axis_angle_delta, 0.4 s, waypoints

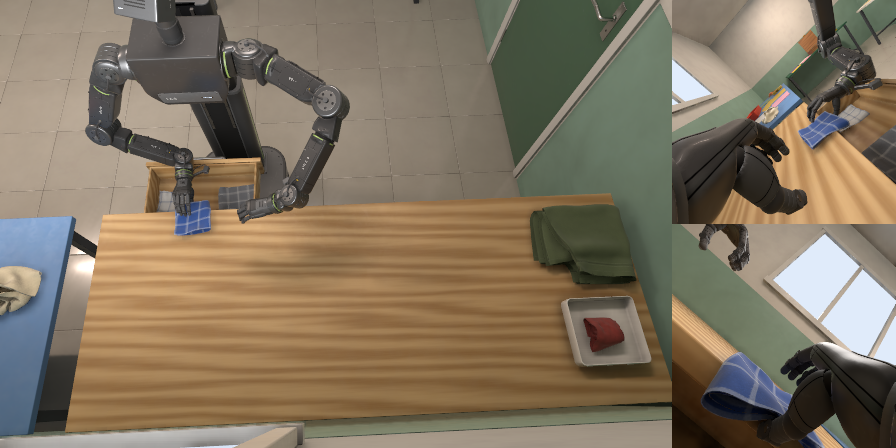R 398 -67 793, 79 7 -61, 60 5 80, 60, tips 13 4 104, 18 76 105, 4 77 105, -11 75 102, -23 75 92. L 477 181 915, 1 -34 -94, -3 94 -35, 44, tips 12 -11 104, 18 -67 105, 3 -68 105, -11 -68 102, -24 -70 91. Base. Camera 1063 432 2217, -38 2 -92, 5 100 0

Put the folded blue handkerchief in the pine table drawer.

right position: -0.5 0.0 1.1; rotation: -0.01 -1.00 -0.02 1.4; gripper: 5.9; thumb: 0.0 0.0 0.0; index: 0.0 -0.1 0.0; middle: 0.0 -0.2 0.0; ring: 0.0 0.0 0.0; little: 0.0 0.2 -0.1
left position: 0.0 0.0 0.0; gripper: 4.4; thumb: 0.1 0.1 0.0; index: 0.0 0.0 0.0; ring: 0.0 0.0 0.0; little: 0.0 0.0 0.0
base: 0.0 0.0 0.0
